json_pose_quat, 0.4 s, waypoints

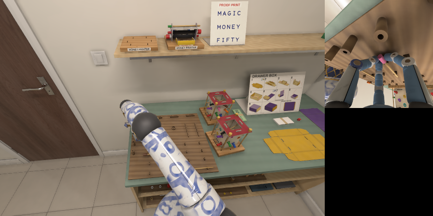R 520 242 828, -23 -32 -92, 59 -79 13, 9, tips 0 -8 146, 19 12 146, -7 4 147. Base. Head -2 43. Camera 23 149 1563, 73 -2 -68, -3 -100 0
{"arm": {"position": [0.520, 0.242, 0.828], "rotation": [0.121, 0.933, 0.298, -0.160], "gripper": 0.009, "thumb": [0.000, -0.008, 0.146], "index": [0.019, 0.012, 0.146], "middle": [-0.007, 0.004, 0.147]}, "base": [0.000, 0.000, 0.000], "head": [-0.029, 0.753]}

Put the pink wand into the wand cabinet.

{"arm": {"position": [0.518, 0.240, 0.837], "rotation": [0.120, 0.932, 0.302, -0.160], "gripper": 0.000, "thumb": [0.000, 0.002, 0.140], "index": [0.006, 0.004, 0.139], "middle": [0.007, -0.004, 0.138]}, "head": [-0.030, 0.753]}
